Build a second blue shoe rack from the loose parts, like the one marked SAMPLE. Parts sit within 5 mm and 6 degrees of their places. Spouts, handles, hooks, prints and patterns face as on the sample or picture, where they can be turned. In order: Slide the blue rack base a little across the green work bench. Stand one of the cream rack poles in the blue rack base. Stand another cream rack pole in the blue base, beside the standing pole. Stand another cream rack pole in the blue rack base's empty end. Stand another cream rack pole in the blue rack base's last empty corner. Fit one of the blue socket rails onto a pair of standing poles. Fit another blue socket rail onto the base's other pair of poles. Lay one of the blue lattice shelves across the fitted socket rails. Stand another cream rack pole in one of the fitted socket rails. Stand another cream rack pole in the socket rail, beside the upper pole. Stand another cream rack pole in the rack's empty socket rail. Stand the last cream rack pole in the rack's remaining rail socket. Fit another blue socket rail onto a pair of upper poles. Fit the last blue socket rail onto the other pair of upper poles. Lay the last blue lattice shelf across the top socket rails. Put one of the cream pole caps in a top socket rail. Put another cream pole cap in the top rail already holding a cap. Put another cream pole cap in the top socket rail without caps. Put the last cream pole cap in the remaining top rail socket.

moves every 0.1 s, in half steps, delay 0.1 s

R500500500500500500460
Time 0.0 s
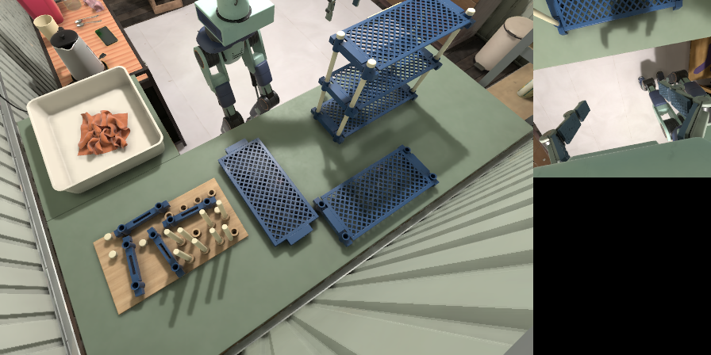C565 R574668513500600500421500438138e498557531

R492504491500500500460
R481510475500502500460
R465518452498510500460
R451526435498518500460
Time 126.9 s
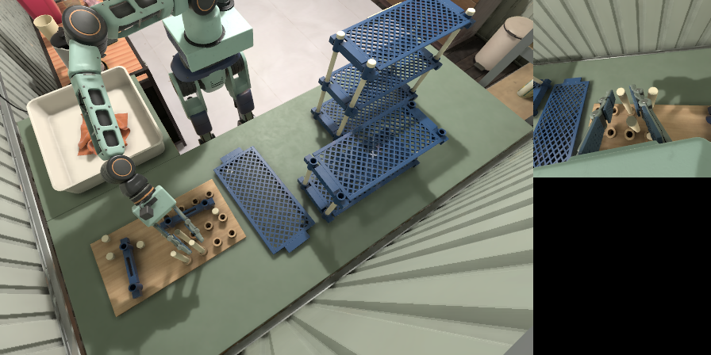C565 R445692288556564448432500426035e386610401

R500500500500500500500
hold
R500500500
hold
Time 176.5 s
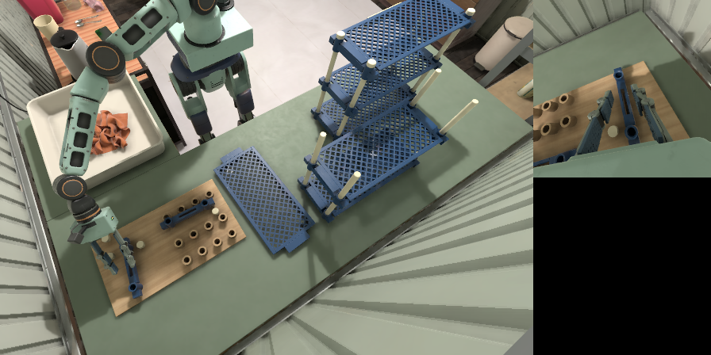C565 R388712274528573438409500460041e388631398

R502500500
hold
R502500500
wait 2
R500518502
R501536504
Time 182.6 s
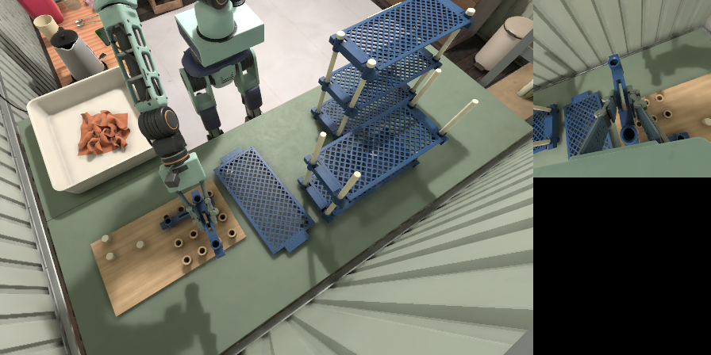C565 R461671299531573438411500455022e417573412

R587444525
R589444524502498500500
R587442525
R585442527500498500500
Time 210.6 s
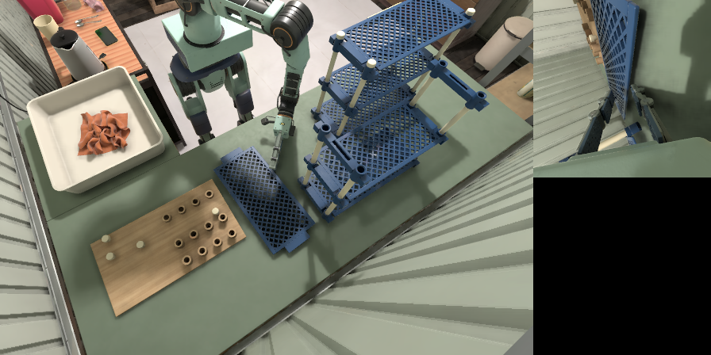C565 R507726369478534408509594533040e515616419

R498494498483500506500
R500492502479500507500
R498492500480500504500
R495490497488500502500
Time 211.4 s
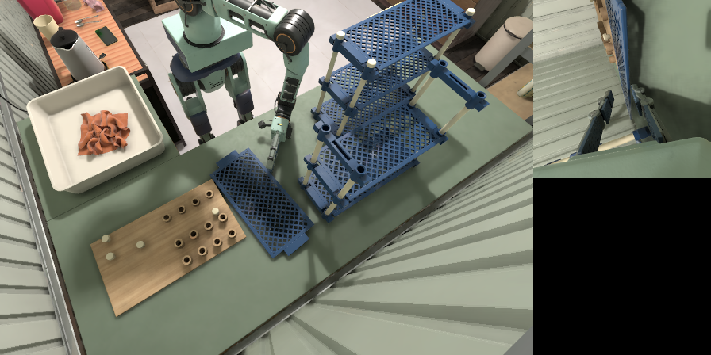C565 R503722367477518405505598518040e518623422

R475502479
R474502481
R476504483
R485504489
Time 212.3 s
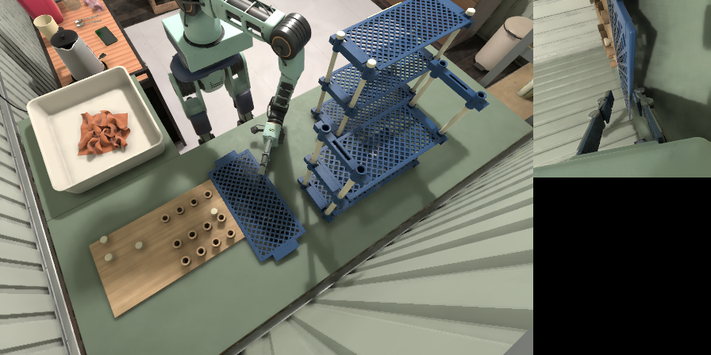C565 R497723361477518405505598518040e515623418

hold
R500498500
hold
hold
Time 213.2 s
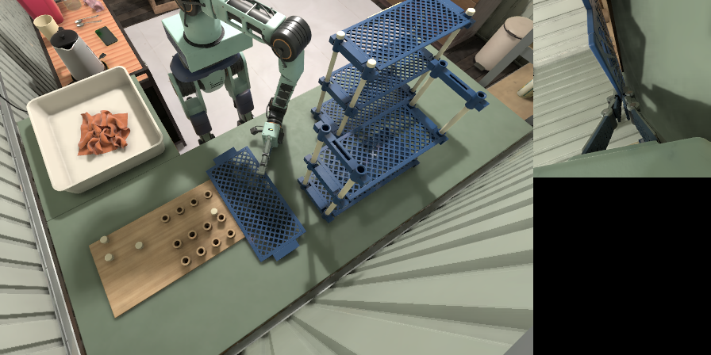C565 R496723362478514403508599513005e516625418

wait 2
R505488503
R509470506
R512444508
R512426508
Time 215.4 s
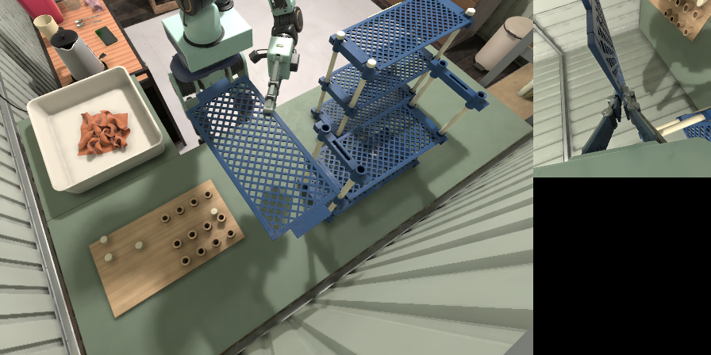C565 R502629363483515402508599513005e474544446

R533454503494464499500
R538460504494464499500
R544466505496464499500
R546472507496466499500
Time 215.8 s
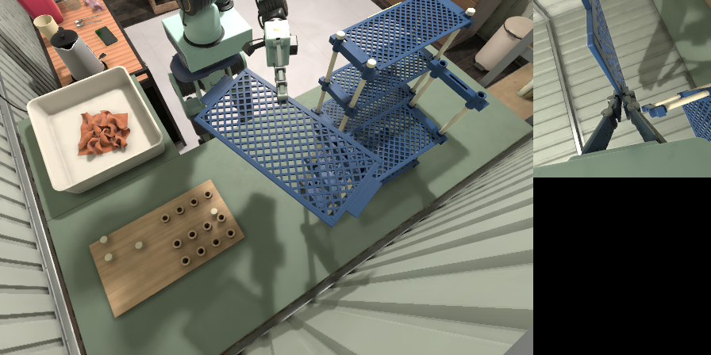C565 R509619363511511401505599511005e462538455

R553478507495464497500
R555486507495464497500
R555490507494464499500
R555496509494464499500
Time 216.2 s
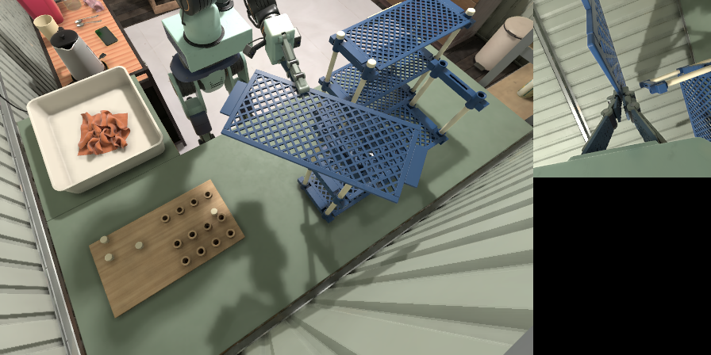C565 R521615365538508408504599510005e456536458

R553500511496466499500
R555504511496464499500
R555506509496464499500
R555510509496464499500
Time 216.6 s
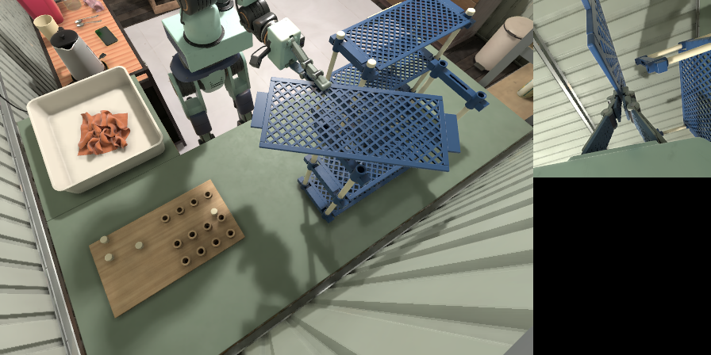C565 R533615367562504421502600507005e456537455

R555510511495464497500
R553512511495464497500
R551514510496464499500
R551516510494464499500
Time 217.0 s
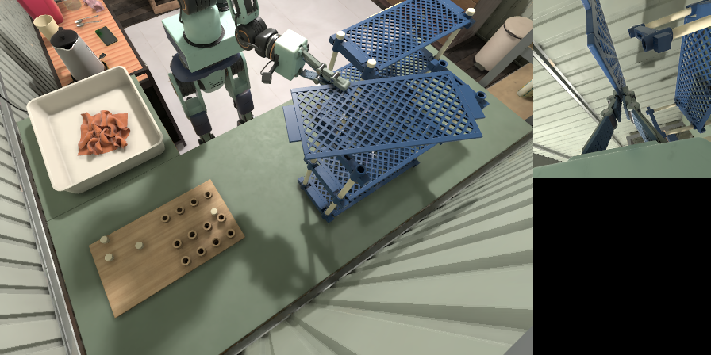C565 R544618369579502439502600505005e460540445

R552518512493464497500
R552520512496466499500
R551526510498468498500
R547532510498474498500
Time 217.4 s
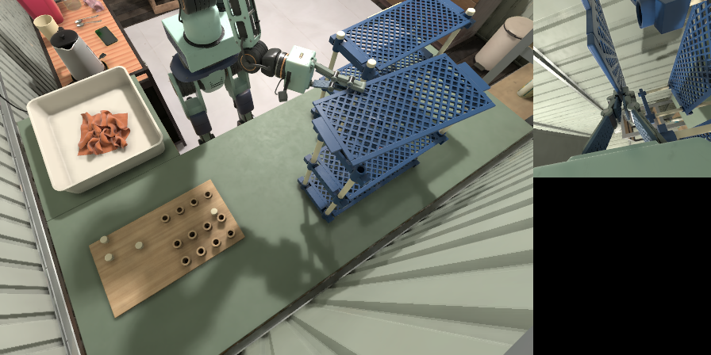C565 R556622371594499466501600501005e465546433

R534536507498486498500
R517530505
R505516503
R500504502
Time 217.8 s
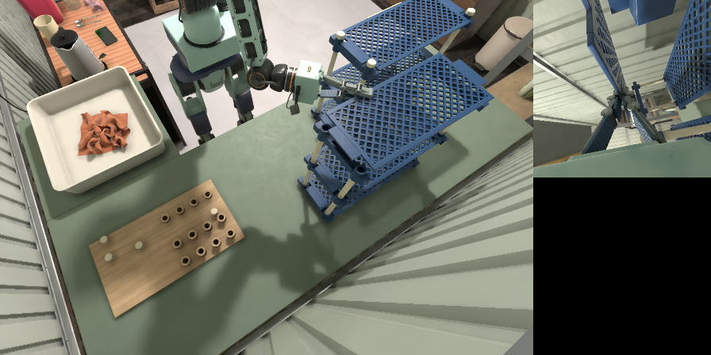C565 R563630373597498475502600501005e470553424

hold
hold
R500506500500498502500
R500514498499496504500
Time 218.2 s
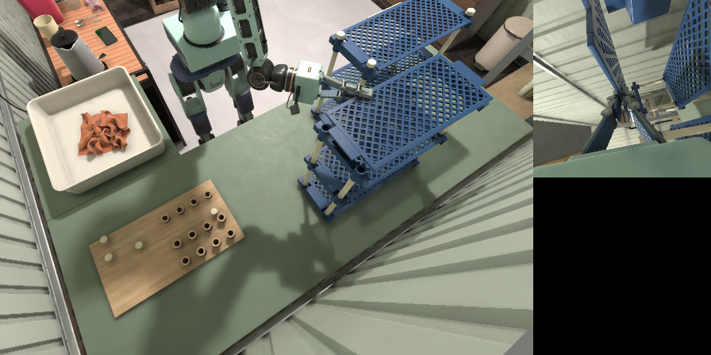C565 R563630373597499475501600501005e470553423

R498516498
R498512498
R500512500
R500512500
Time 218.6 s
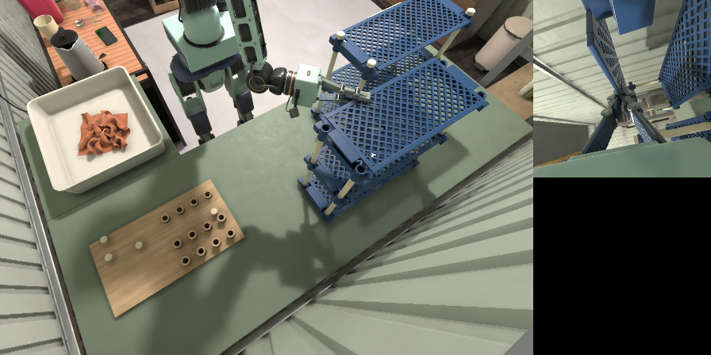C565 R562633373597501476499600500005e471554422

R500514500
R500514500
R500512500
R500508500
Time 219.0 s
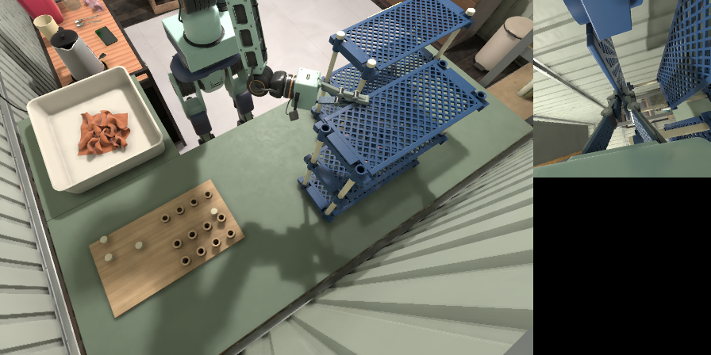C565 R563636373597501476499600500005e472556420

R500504500
hold
hold
R500500500502500500516
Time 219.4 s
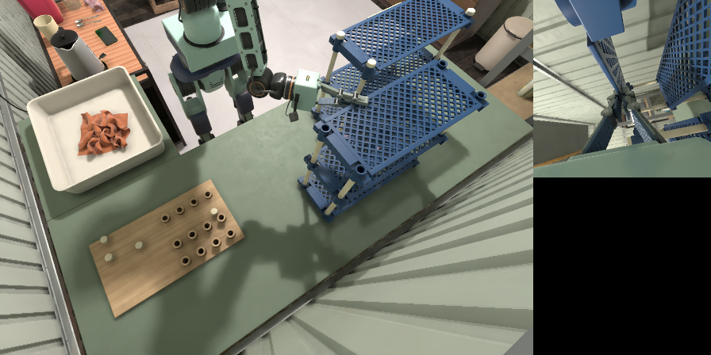C565 R563637373597500476500600500005e472557419

hold
hold
hold
hold
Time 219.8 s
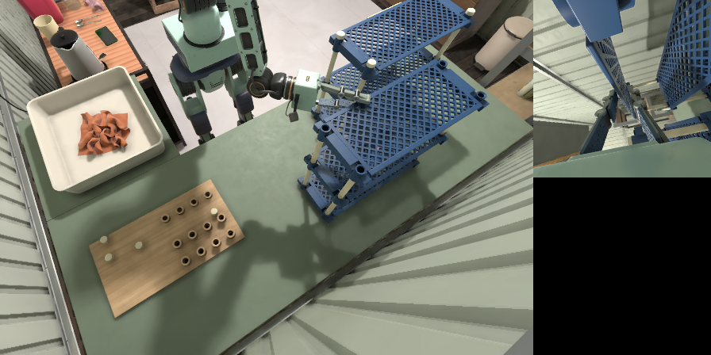C565 R563637373597500476500600500022e472557419

hold
R488500502
R473498506
R455492510
R439492513
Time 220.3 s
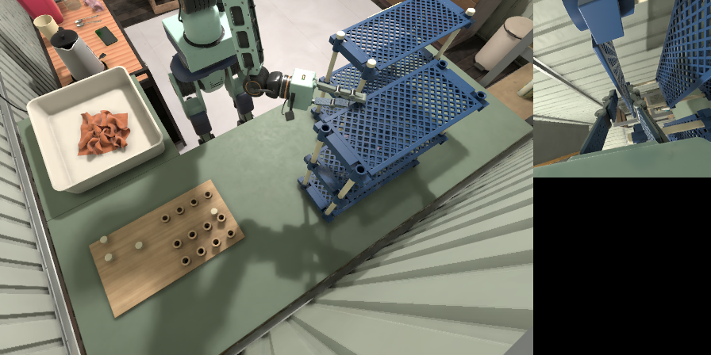C565 R558636373597500476500600500022e471556419

R433494512500498500500
R429498505
R426500497
R423502496
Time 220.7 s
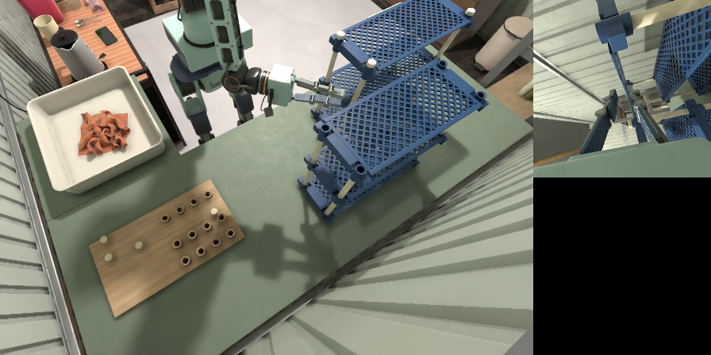C565 R543635375597500477500600501022e464553420

R440504496e484500493
R460504494
R481502498
hold
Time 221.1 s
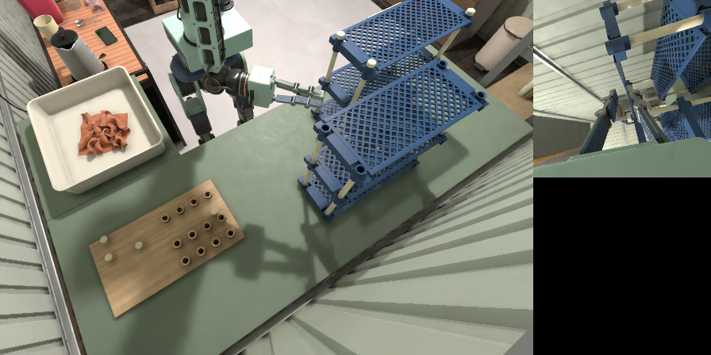C565 R532636374597500477500600500022e460553419

R500500500
hold
hold
hold
R500504500
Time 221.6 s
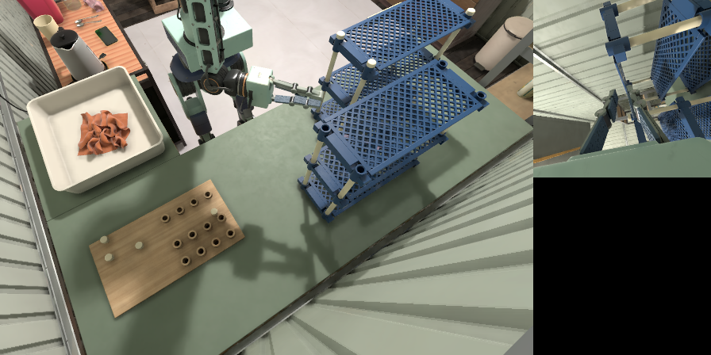C565 R531636374597500477500600500022e460553419

R500514500e498514502
R500530500e499528504
R500542500e500542502
R500552500e503548493
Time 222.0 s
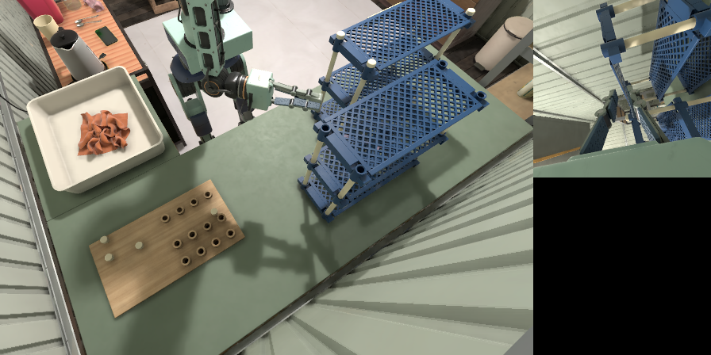C565 R531640374597500477500600501022e460556419

R500552500e502548491
R500546500e500544498
R500542500e500542500
R500542500e500542500
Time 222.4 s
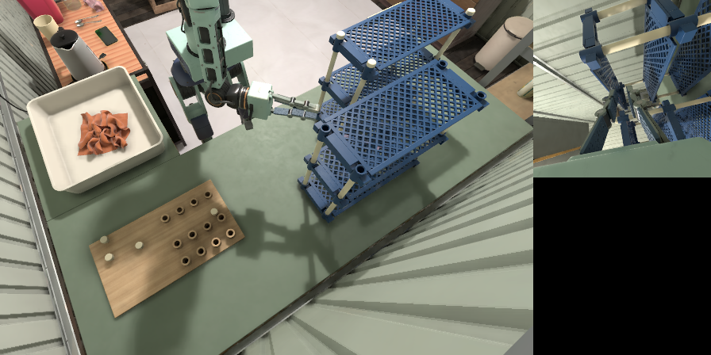C565 R531650374597500477500600500022e460567417

R502540500e498538502
R500540500e498538502
R500534500e499536506
R500524500e497526513
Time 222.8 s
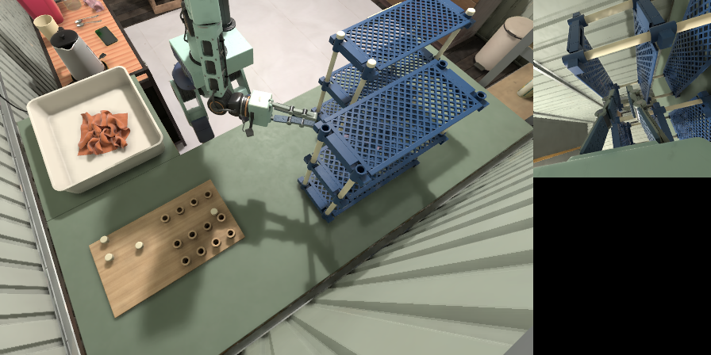C565 R531660374597500477500600500022e460576417

hold
hold
hold
hold
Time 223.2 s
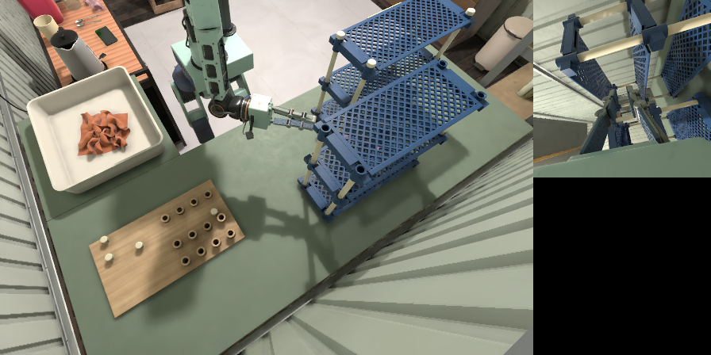C565 R531663374597500477500600500022e459579419

hold
R483506489498502502521
R465512479497506505500
R449516470492514512500
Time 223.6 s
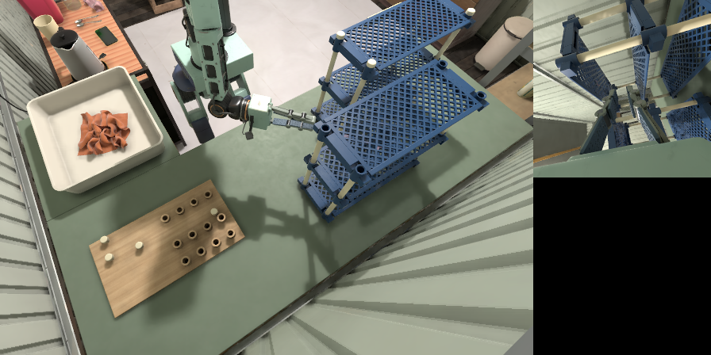C565 R530663373597501476499600500022e459579419

R444520467488520519500
R448518468487522523500
R453516471487524525500
R455516473487524525500
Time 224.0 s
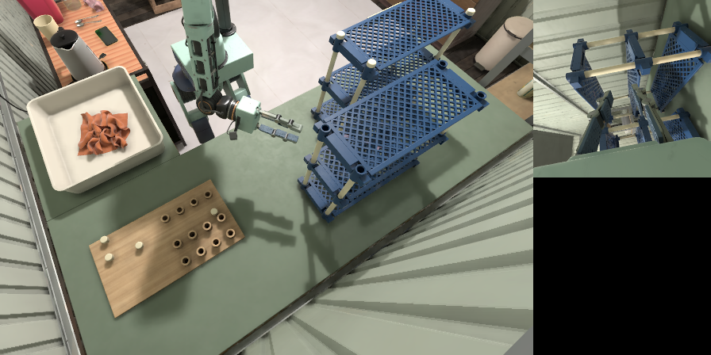C565 R519667367593510464487599493043e456577421

R456516475487522525500
R453518471487522527500
R451516470488520529500
R451518470488518529500
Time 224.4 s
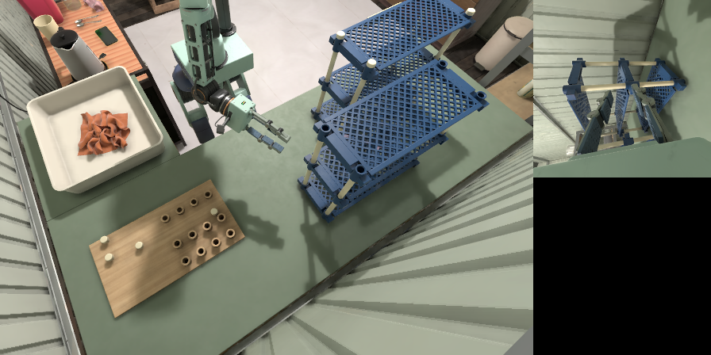C565 R509671360581523446466593487043e454572429

R448518468488516529500
R448518468490516531500
R446518468491516533500
R447518470493516532500
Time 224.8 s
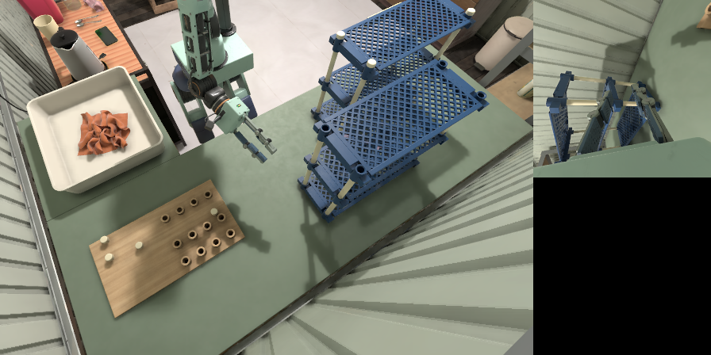C565 R497674353567534434444581485043e453570434

R444518467495516534500
R444518467497516533500
R442518465499518533500
R440520466501518533500e516498509
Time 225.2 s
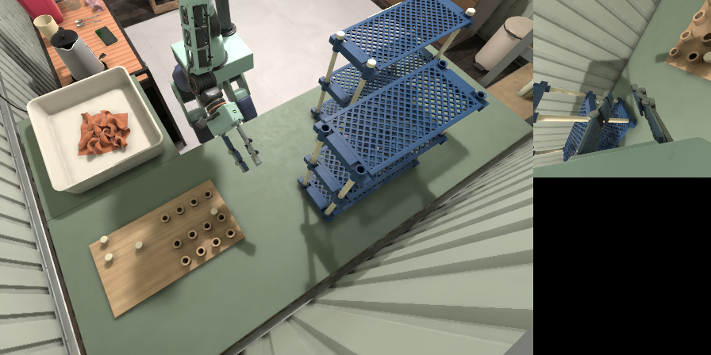C565 R485678346549545426424564489043e454568438

R440520466503518532500
R440520466505516534500
R435522465507516533500
R433522461511516530500
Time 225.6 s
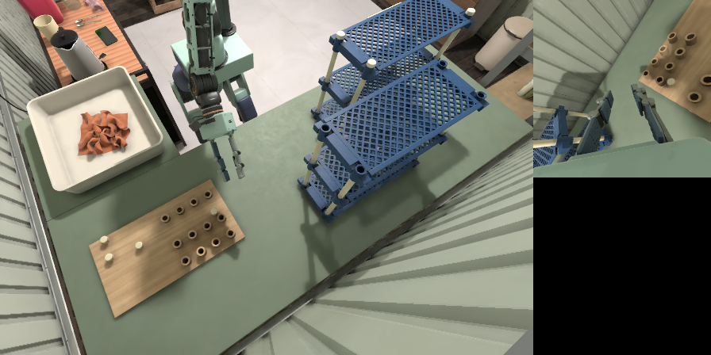C565 R472683338527556422410543500043e457568439

R432522459514516530500
R426524458516516529500
R423526457518514529500
R417528454522512526500
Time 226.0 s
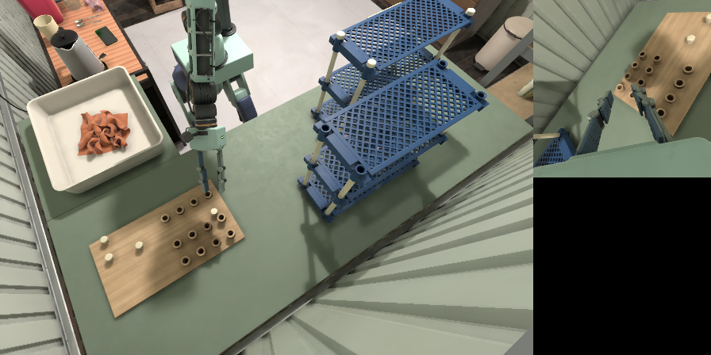C565 R456688330504568426403521514043e462571434

R412528451525510523500
R414528453526504517500
R421526455525498511500
R419524456522494508500e408528444
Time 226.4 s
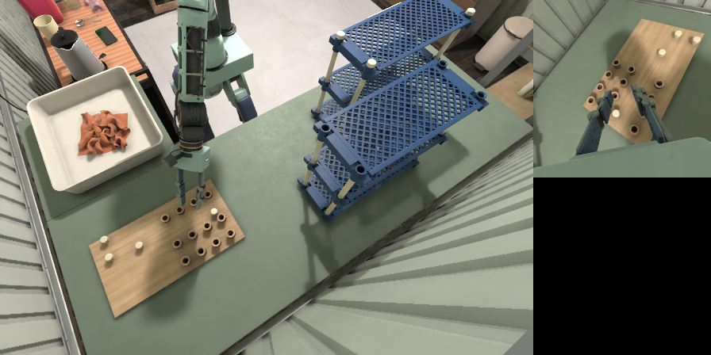C565 R438694319487579440403501522043e456576422

R418526452524488505500e404538445
R416530450523480501500e391548447
R412530449520474498500
R410528452515472495500
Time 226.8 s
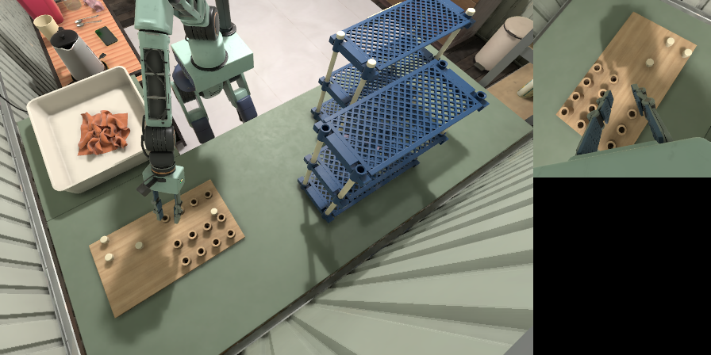C565 R420700308488588455401493513043e435585410

R412530449513472493500
R414534451509476492500
R421538453507482492500
R437538464503488495500
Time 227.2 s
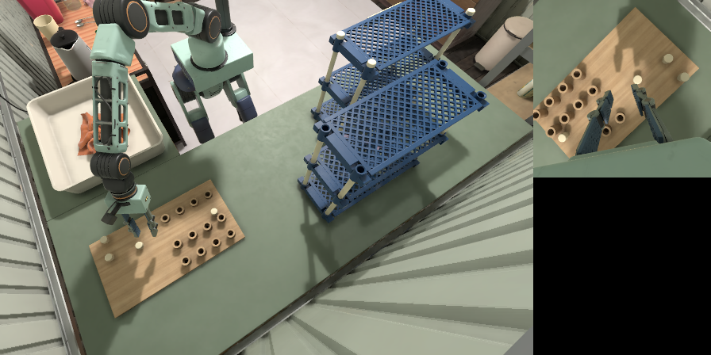C565 R401708298500593464400497493043e411602401

R462536475
R483520487
R495506495
hold
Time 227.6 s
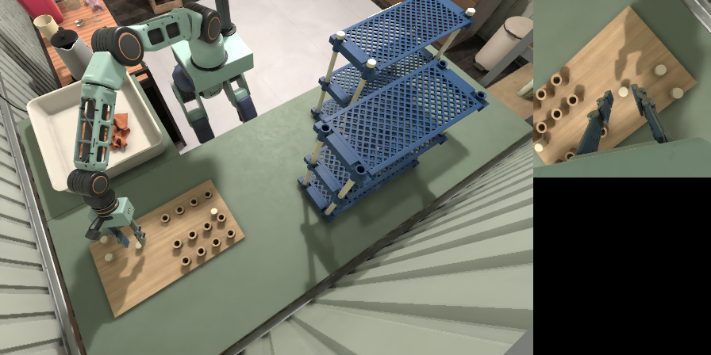C565 R391715292504594466401500487043e404616396

hold
hold
hold
R502512500
R504524499
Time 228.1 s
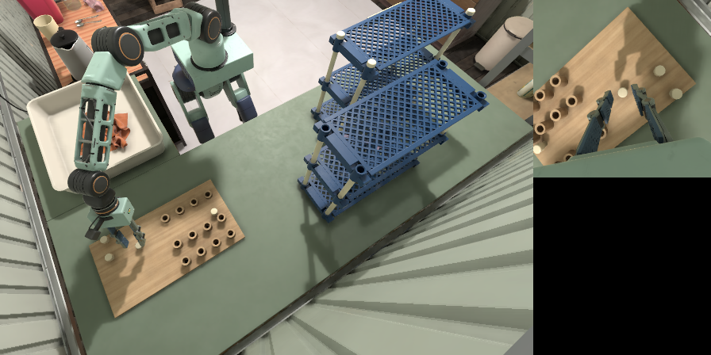C565 R391715292504594466401499487043e404616396

R502532500
R500532500500500498500
R500524500
R500514500
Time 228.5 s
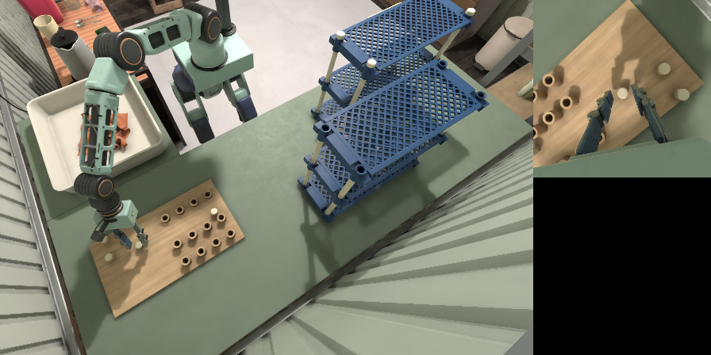C565 R391721292504594466401500487043e404619395

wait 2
R500500500500500500460
R500500500500500500460
R500500500500500500460
hold
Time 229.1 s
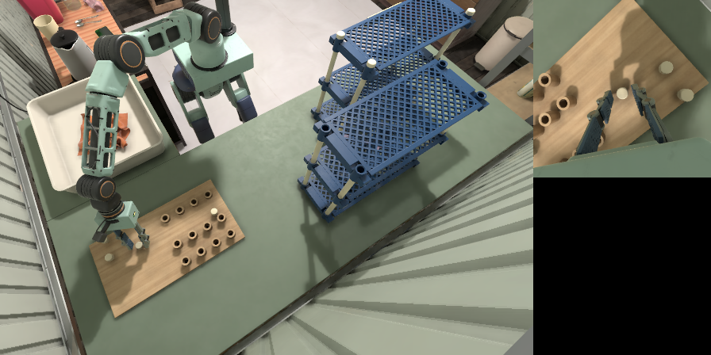C565 R391723292505594465401500487043e404620394

hold
R500500500500500500460
hold
hold
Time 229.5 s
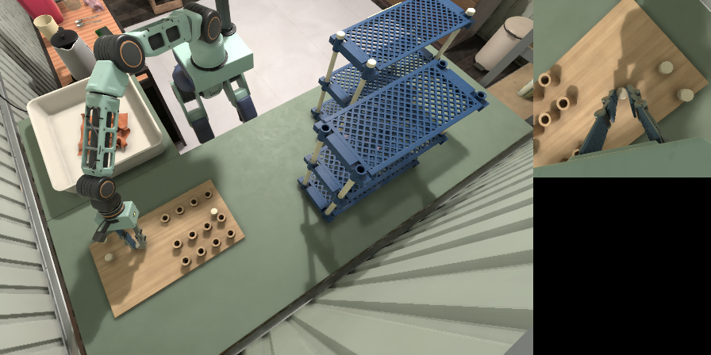C565 R391723292505594465401500487023e403620394

hold
hold
R500486500
R502468502
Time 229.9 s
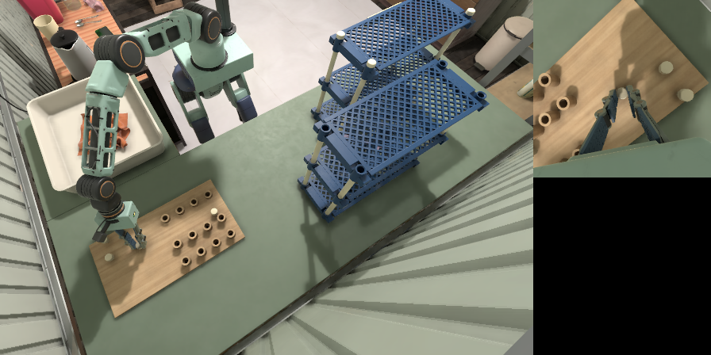C565 R391723292505594465401500487022e403620394

R516448507500498500500
R535438513502494500500
R556432521502486500500
R571434528500478500500
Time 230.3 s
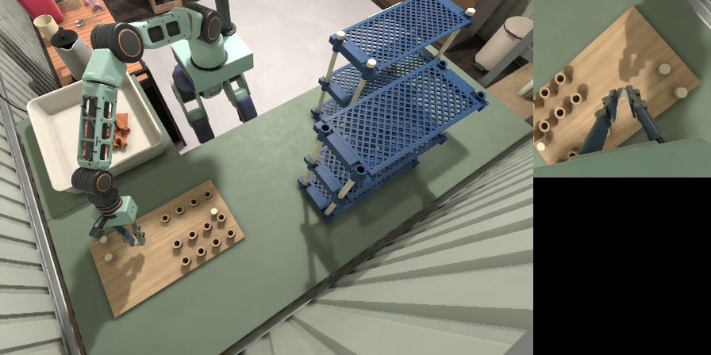C565 R395713293505594465401500485022e405612397

R578440532500476500500
R582442532502474500500
R582444532502474500500
R582446532502474500500
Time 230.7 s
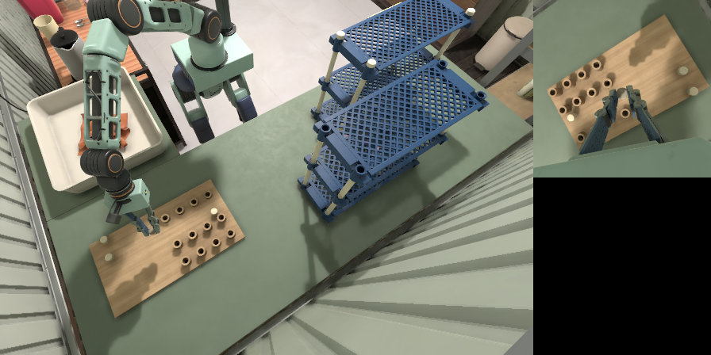C565 R412699300511594467405499468022e410599404

R585444533502472500500e512464528
R585444533502472498500
R580446532500474498500
R585444533500474500500
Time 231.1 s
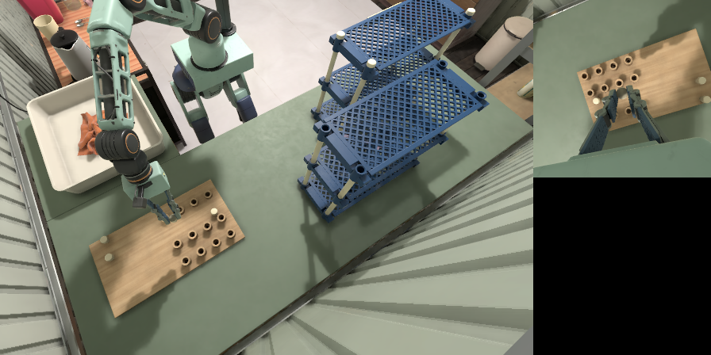C565 R430686307517594470414500450022e413590411

R585444533502474500500
R582446532502474500500
R585446533500472498500
R585446533500474498500
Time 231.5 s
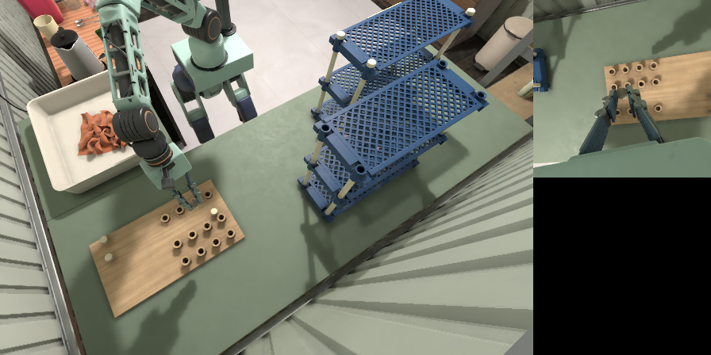C565 R449674315522594474425499434022e419583416

R583444534502474500500
R582444532502474500500
R584444531500474500500
R583444534500474500500
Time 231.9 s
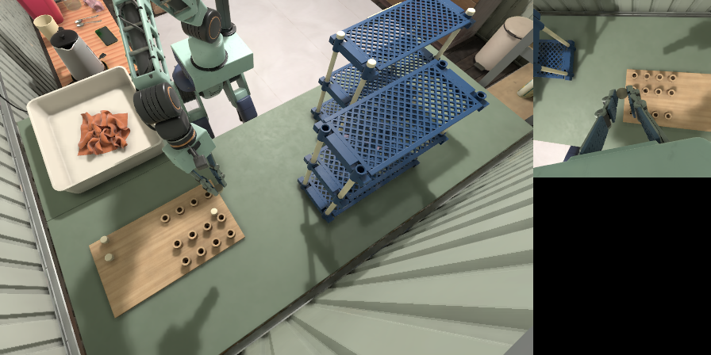C565 R467662322527594479440500420022e424579420

R583444534500474500500
R584446531502474498500e518500496
R584446531502472498500e519502492
R583446534500472500500e525502491
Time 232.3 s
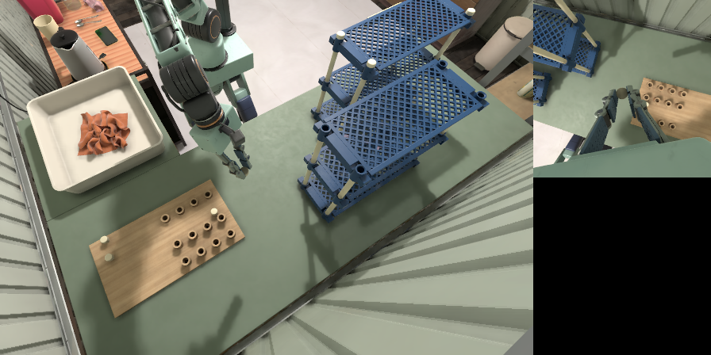C565 R486649329531594485457500410022e429577421

R583446534500474500500
R582446532500474498500
R582444532500474498500
R585444533500474500500
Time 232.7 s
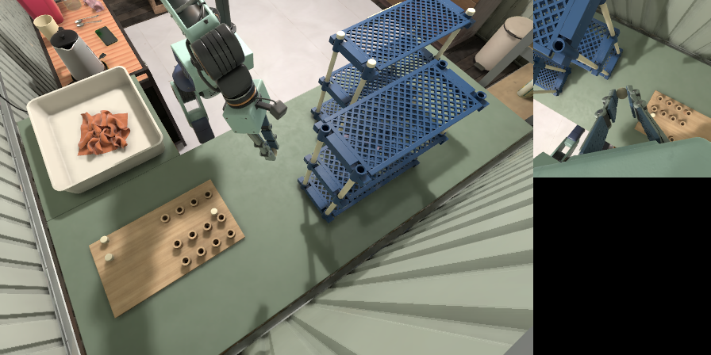C565 R504637337534594491476499403022e436578418

R585446533500474500500
R585450533502476500500
R580456530502480500500
R576466529500484498500
